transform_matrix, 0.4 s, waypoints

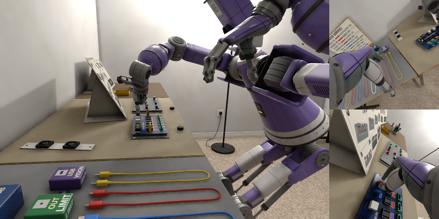R 576 -97 51, 1 -4 -100, -3 -100 4, 5, tips 16 32 124, 16 58 125, 7 45 65, -10 42 58. L 348 367 260, 0 0 -100, -100 0 0, 96, tips 15 12 123, 21 -106 124, 4 -106 125, -13 -107 122. Base. Camera 567 865 317, -11 -96 -26, -99 11 1
right matrix: 0.999 -0.034 0.005 0.576 -0.033 -0.999 -0.041 -0.097 0.006 0.041 -0.999 0.051; gripper: 0.005; thumb: 0.016 0.032 0.124; index: 0.016 0.058 0.125; middle: 0.007 0.045 0.065; ring: -0.010 0.042 0.058
left matrix: -0.002 -1.000 -0.001 0.348 -1.000 0.002 0.001 0.367 -0.001 0.001 -1.000 0.260; gripper: 0.096; thumb: 0.015 0.012 0.123; index: 0.021 -0.106 0.124; middle: 0.004 -0.106 0.125; ring: -0.013 -0.107 0.122
base: 0.000 0.000 0.000

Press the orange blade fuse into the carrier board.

right matrix: 1.000 -0.005 0.005 0.576 -0.005 -1.000 0.000 -0.095 0.005 0.000 -1.000 0.057; gripper: 0.006; thumb: 0.016 0.030 0.124; index: 0.015 0.062 0.125; middle: 0.007 0.045 0.071; ring: -0.010 0.041 0.065
left matrix: -0.002 -1.000 -0.002 0.348 -1.000 0.002 0.001 0.368 -0.001 0.002 -1.000 0.260
